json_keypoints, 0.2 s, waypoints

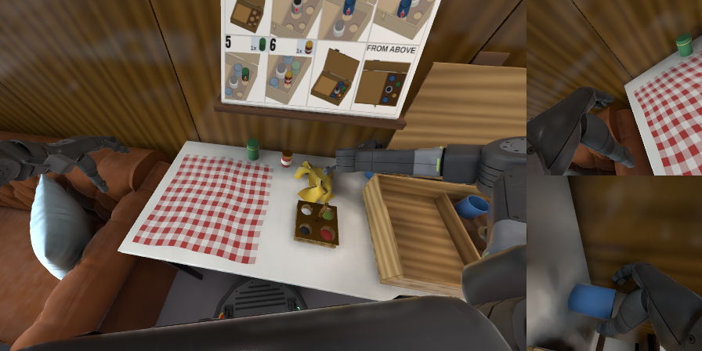R 502 -476 81, -14 -83 -55, 97 -23 11, 80, tips 15 -1 124, 23 94 126, 6 94 125, -10 40 66, -21 40 60. L 422 358 224, 17 -3 -99, -97 17 -17, 96, tips 15 12 123, 21 -106 124, 4 -106 125, -13 -107 122, -28 -104 102. Base. Camera 82 -6 589, 61 -6 -79, -9 -100 0
{"right": {"points": [518.8, -376.6, 146.4, 454.2, -464.2, 75.4, 550.6, -487.1, 86.0], "thumb": [14.9, -0.8, 124.4], "index": [23.4, 93.8, 125.7], "middle": [6.2, 94.0, 125.5], "ring": [-9.8, 40.2, 66.2], "little": [-21.1, 39.5, 59.7]}, "left": {"points": [402.2, 361.4, 342.1, 366.2, 367.3, 213.9, 478.8, 347.9, 233.8], "thumb": [15.1, 12.0, 123.1], "index": [21.1, -105.7, 124.2], "middle": [4.0, -106.2, 125.3], "ring": [-12.5, -106.9, 121.6], "little": [-28.1, -104.4, 102.2]}, "base": [0.0, 0.0, 0.000]}

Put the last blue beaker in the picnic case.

{"right": {"points": [515.8, -393.9, 135.6, 451.6, -481.6, 64.3, 548.2, -504.3, 75.2], "thumb": [14.9, -1.1, 124.4], "index": [23.4, 94.0, 125.7], "middle": [6.2, 94.1, 125.5], "ring": [-9.8, 40.1, 65.5], "little": [-21.8, 39.6, 59.2]}, "left": {"points": [401.5, 361.3, 342.2, 365.5, 367.1, 214.0, 478.1, 347.7, 234.0]}}
